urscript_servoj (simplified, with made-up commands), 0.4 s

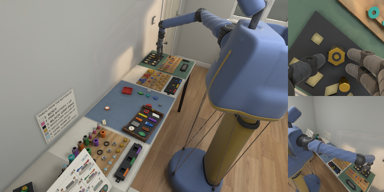R joints 84 81 -114 62 -62 12 -33, 534 -985 871, 0 0 -100, -31 95 0, 39, tips 0 -31 177, 15 30 178, -15 30 178. Torso joints 841. Base. Camera 521 1071 1901, 5 -77 -63, -99 -13 7
servoj([1.4718, 1.4095, -1.9979, 1.0884, -1.0813, 0.2153, -0.5716])
rq_move(190)
set_thumb([0.000, -0.031, 0.177])
set_index([0.015, 0.030, 0.178])
set_middle([-0.015, 0.030, 0.178])
set_torso([0.841])
set_base([0.000, 0.000, 0.0000])

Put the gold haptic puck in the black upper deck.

servoj([1.4370, 1.3984, -2.0005, 1.0834, -1.0414, 0.2207, -0.5645])
set_thumb([0.000, -0.032, 0.177])
set_base([0.000, 0.000, -0.0001])
